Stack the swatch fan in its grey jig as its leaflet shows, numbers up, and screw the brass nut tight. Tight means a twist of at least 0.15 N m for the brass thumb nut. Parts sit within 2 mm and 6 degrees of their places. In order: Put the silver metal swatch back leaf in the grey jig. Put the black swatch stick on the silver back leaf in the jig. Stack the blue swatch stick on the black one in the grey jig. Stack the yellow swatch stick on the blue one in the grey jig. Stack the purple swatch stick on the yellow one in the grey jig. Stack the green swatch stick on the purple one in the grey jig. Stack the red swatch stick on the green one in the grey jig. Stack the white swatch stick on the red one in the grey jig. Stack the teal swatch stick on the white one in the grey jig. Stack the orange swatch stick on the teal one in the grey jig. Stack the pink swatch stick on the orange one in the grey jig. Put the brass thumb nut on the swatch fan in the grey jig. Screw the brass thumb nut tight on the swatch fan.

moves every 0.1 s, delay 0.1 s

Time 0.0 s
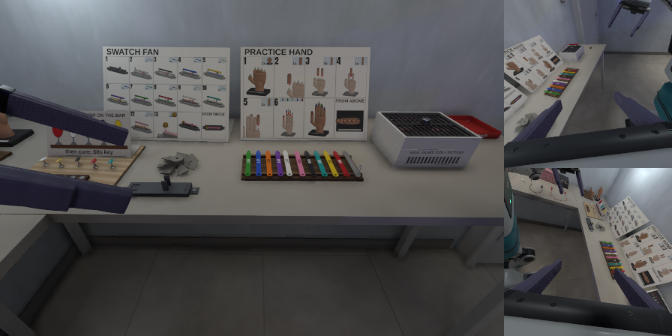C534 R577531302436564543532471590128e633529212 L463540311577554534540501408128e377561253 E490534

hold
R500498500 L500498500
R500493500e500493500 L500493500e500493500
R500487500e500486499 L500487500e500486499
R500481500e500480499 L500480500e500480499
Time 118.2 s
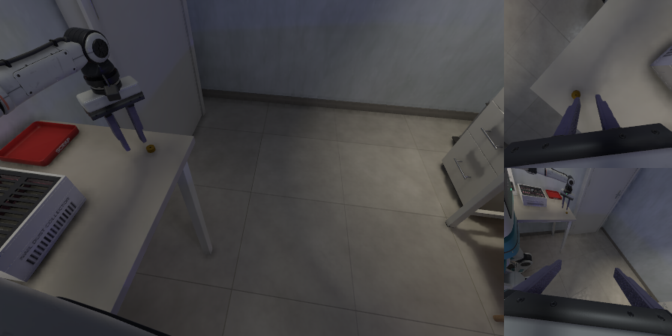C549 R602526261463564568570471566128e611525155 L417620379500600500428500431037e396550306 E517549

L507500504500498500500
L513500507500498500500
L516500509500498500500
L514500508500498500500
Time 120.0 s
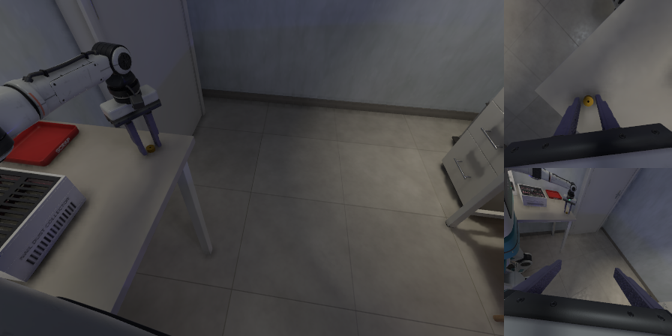C549 R602526261463564568570471566128e611525155 L425629383500600500431500427037e404554310 E517549

L500500500
hold
hold
L500499500
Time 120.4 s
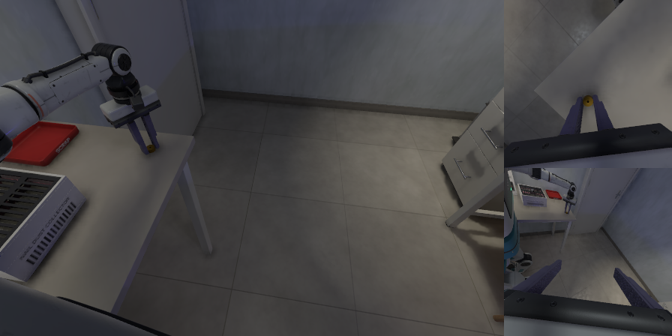C549 R602526261463564568570471566128e611525155 L424629383500600500431500427024e404554310 E517549

L500494500500500500494
L500489500
L501486500e498491501
L502484499500501500500
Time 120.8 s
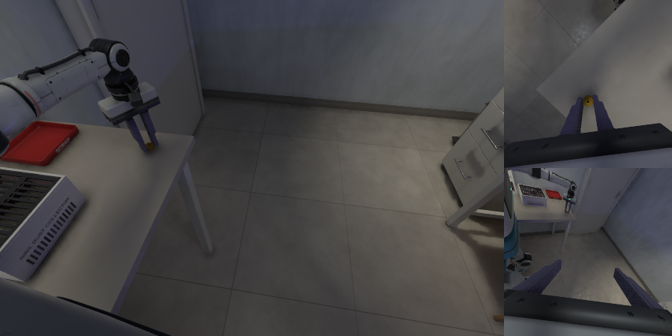C549 R602526261463564568570471566128e611525155 L425626383500600501431501427024e403553310 E517549

L505478496501504501500
L510470492502507501500
L517463485505512501500
L525460478507518502500
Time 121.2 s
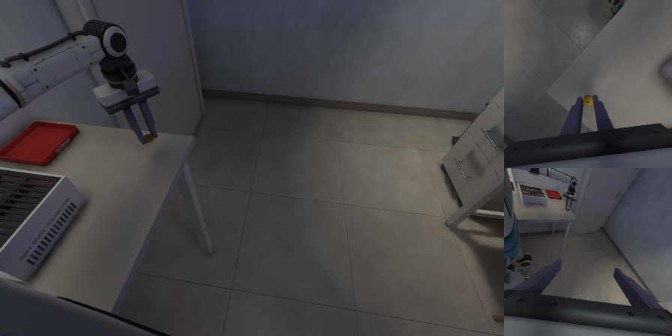C549 R602526261463564568570471566128e611525155 L428615380499600504426502433024e400549309 E517549

L534459470509525503500
L542460464510530503500
L546463461511532503500e486488490
L547467460512533503500
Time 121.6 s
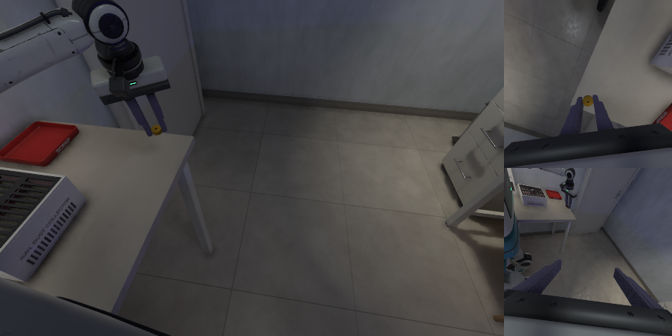C549 R602526261463564568570471566128e611525155 L444597367499598520406506467024e391545303 E517549

L545473461511531503500
L540478465510528503500
L534483471508524502500
L528487476506519501500
